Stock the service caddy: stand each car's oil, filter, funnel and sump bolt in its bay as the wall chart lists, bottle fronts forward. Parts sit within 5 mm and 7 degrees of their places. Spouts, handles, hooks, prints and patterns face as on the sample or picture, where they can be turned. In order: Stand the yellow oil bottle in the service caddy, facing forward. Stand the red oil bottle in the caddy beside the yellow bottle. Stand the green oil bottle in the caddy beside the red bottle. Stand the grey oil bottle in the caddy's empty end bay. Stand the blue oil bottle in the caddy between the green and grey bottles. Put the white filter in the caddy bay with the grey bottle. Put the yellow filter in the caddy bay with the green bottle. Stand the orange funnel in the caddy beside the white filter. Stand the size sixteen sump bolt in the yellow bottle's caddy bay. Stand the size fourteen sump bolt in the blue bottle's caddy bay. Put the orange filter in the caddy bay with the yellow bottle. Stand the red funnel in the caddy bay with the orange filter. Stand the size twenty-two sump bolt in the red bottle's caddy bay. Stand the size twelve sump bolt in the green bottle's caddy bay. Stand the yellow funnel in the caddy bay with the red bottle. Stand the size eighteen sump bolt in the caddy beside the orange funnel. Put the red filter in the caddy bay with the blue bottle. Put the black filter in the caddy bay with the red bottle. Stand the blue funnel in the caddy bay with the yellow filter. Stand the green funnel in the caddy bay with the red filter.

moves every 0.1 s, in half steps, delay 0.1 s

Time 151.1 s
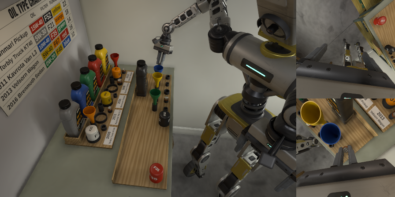C544 R516669506479594472422501562015e586574508 L567616306500600500451500587110e624580266

R403464497
R403474474
R404482458e431518501
R407490446502498501500
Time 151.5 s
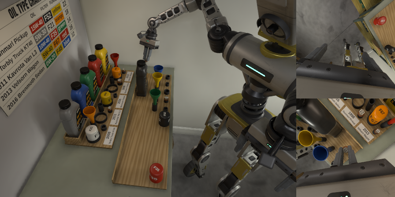C544 R495661503479594473422501562015e571576509 L567616306500600500451500587110e624580266

R412496437
R416504430
R419510427
R424518424
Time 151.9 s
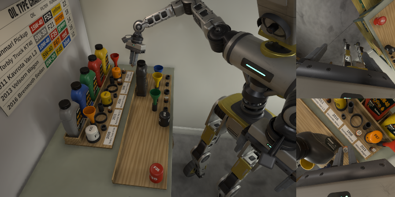C544 R475661489480594473421500561015e555581507 L567616306500600500451500587110e624580266

R428526423
R432536424
R437546428499500502500
R447560437
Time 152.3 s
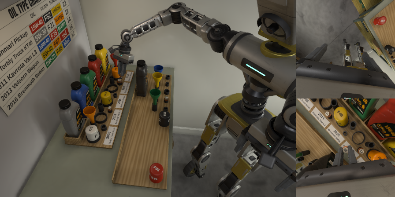C544 R459668472480594473421501561015e539591502 L567616306500600500451500587110e624580266

R457568446
R471564463
R485552479
R494528492
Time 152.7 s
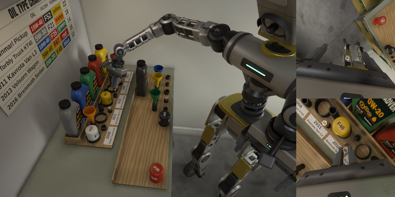C544 R451682462479594473421500561015e527601493 L567616306500600500451500587110e624580266

R498508499
hold
hold
R502508501
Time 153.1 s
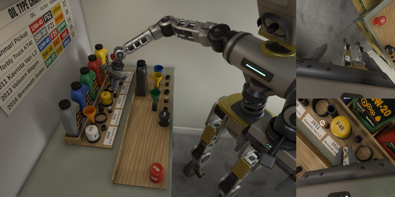C544 R450685461479594473421500562015e526603492 L567616306500600500451500587110e624580266

R502518501
R501526498500498500500
R502530501
R502526501
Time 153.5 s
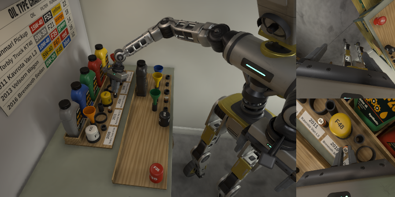C544 R451689461479594473421500561015e525605491 L567616306500600500451500587110e624580266

R501518498
hold
R500502500
hold
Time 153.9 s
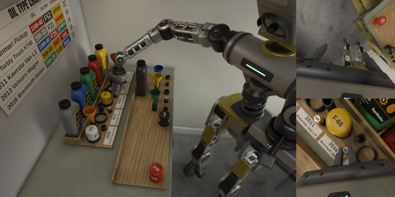C544 R451692461479594473421500561015e525607489 L567616306500600500451500587110e624580266

hold
R500500500500500500519
hold
hold
hold
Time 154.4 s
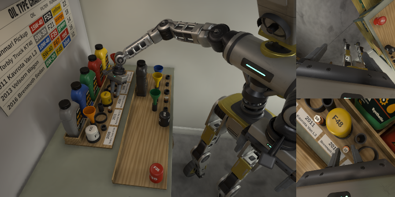C544 R451692461479594473421500561034e525607489 L567616306500600500451500587110e624580266

R500498500
R500490500
R500480500
R502460501
R506442500501498498500
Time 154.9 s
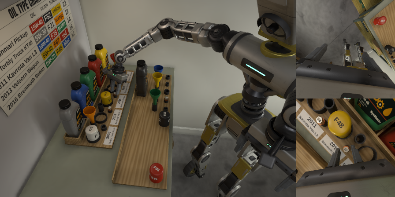C544 R451689461479594473421500561034e525606490 L567616306500600500451500587110e624580266

R516424494502496499500
R527414491502496499500
R543412489503496497500
R554416484505496495500
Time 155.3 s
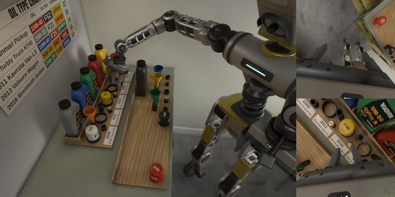C544 R455672460481595474419500559034e530598495 L567616306500600500451500587110e624580266

R568424482505494495500
R576430480505494497500e551468531
R584440482503494497500
R590448484504494495500
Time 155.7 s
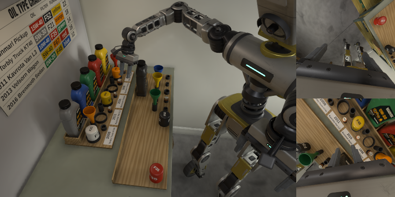C544 R473653456484596478417499555034e544588504 L567616306500600500451500587110e624580266

R595456488504494495500
R598466491503494497500
R602480500504496495500e574470517
R601494512504496495500e580472512
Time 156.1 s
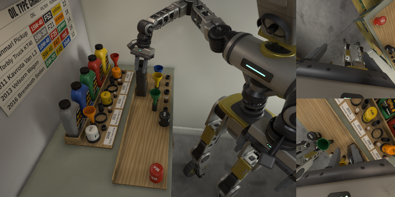C544 R492646454486597480415498552034e555582507 L567616306500600500451500587110e624580266

R589516530504494495500e579470506
R577536545504494495500e575474501
R553550555503494497500e555480497
R529556558503494497500e532490499
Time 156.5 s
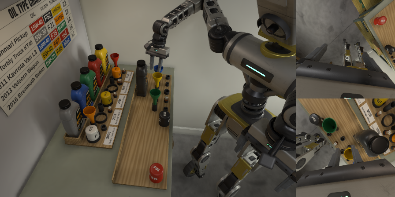C544 R511651462490598483413499549034e572576509 L567616306500600500451500587110e624580266

R513546548
R504530530502498499500
R502514515
hold
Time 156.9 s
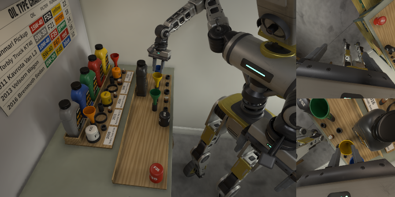C544 R513659471492598485411500547034e576575508 L567616306500600500451500587110e624580266

R499500502
hold
R500500500500500500538
hold
hold
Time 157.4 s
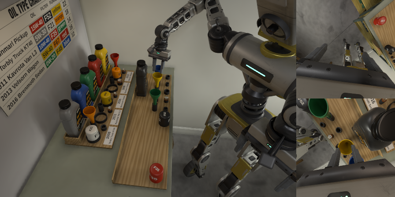C544 R513660471492598485411500547049e576575508 L567616306500600500451500587110e624580266

hold
hold
R500506500
R499512502
R499522504
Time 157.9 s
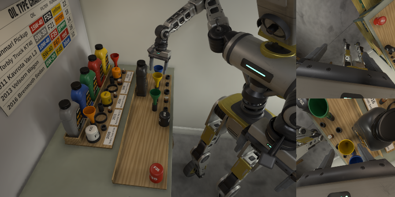C544 R513660471492598485411500547072e576575508 L567616306500600500451500587110e624580266

R499530502
R500534500
R500530500
R500522500
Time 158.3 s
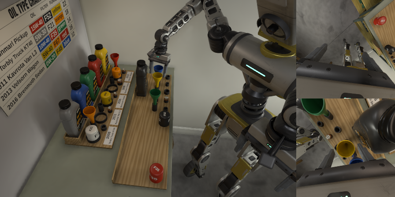C544 R513666471492598485411500546072e573576509 L567616306500600500451500587110e624580266

R500514500
hold
hold
hold
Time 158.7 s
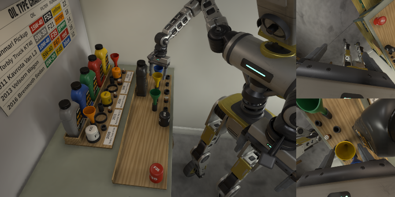C544 R513670471492598485411500546072e571576509 L567616306500600500451500587110e624580266

R500500500501502498481
hold
R500500500500500500500
hold
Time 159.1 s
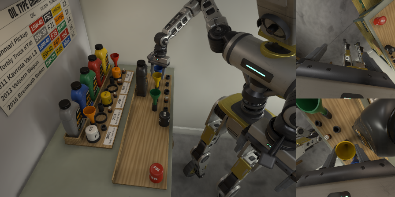C544 R513670471492599485412500547056e571576509 L567616306500600500451500587110e624580266

R500494500
R500486500500500500496
R500472500
R500456500e523496498
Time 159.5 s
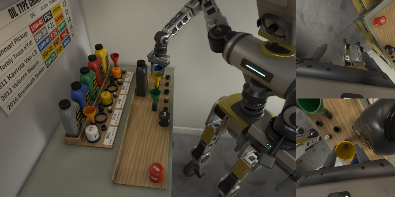C544 R513667471492599485412500547056e572576509 L567616306500600500451500587110e624580266

R500446500e531498501
R498442499
R495444488500504500500
R487448471500512500500
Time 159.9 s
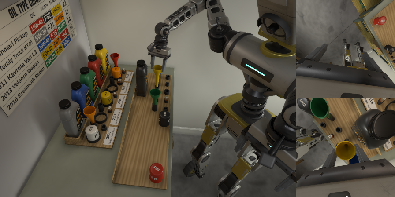C544 R513655471492599485412500548056e578575508 L567616306500600500451500587110e624580266

R476456452500522500500
R462464431500532500500
R442470427500538500500
R427474435498540499500
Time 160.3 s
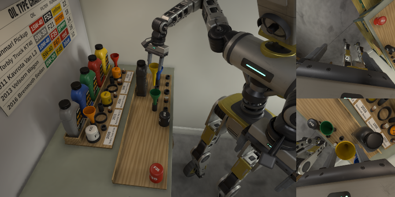C544 R506646459489599487423499564056e571575508 L567616306500600500451500587110e624580266

R415480457500542500500
R404484485500544500500
R401492513500544500500
R402498537499542502500
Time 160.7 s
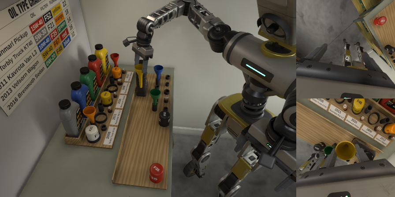C544 R487641452486599491447500585056e550582506 L567616306500600500451500587110e624580266

R407502555501540502500
R412506566502540501500
R416510574502542501500
R423514580501542502500
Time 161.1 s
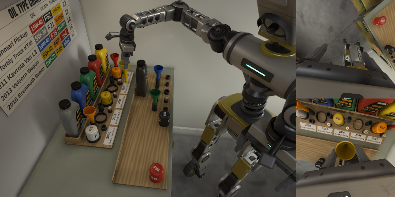C544 R467642464484599496477500597056e539589502 L567616306500600500451500587110e624580266

R428516584501542502500
R430520586501542502500
R434526585504540501500
R441530581504538501500
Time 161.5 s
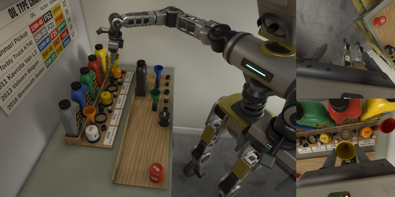C544 R449647484484599502513500599056e529597495 L567616306500600500451500587110e624580266

R456530566501532502500
R473526544501522502500
R485516525504512501500
hold
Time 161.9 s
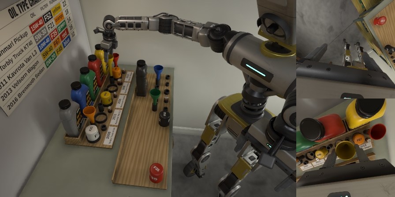C544 R443653494484599505530500595056e524600490 L567616306500600500451500587110e624580266

R499500504
hold
hold
hold
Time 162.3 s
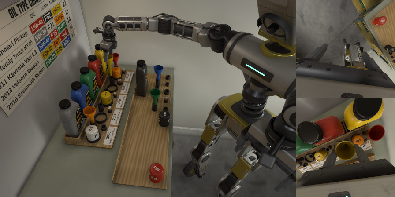C544 R442653495484599506531499595056e523601489 L567616306500600500451500587110e624580266

R501506498499500502500
R501516498
R501526498
R501534498498500499500
